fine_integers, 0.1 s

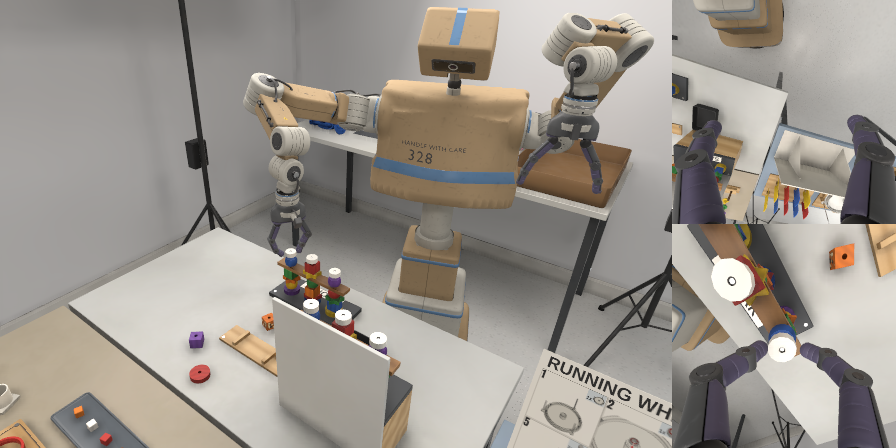R 377 -361 953, 0 0 -100, 61 -79 0, 32, tips 0 -25 146, 0 24 146. L 376 249 1238, 3 0 -100, -1 100 0, 126, tips 0 75 146, 0 -74 147. Base. Camera 1353 46 1630, -84 -24 -49, -28 96 1
37693,-36126,95271,-29704,-10139,22,3237,0,-2470,14592,0,2427,14616,37619,24948,123756,-93,31144,-8,12610,0,7455,14602,0,-7405,14655,0,0,0

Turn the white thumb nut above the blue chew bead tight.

37699,-35958,95198,-28469,-13184,34,3206,0,-2457,14650,0,2368,14605,37625,24907,123759,-92,31145,-11,12610,0,7455,14602,0,-7405,14655,-4,27,-2
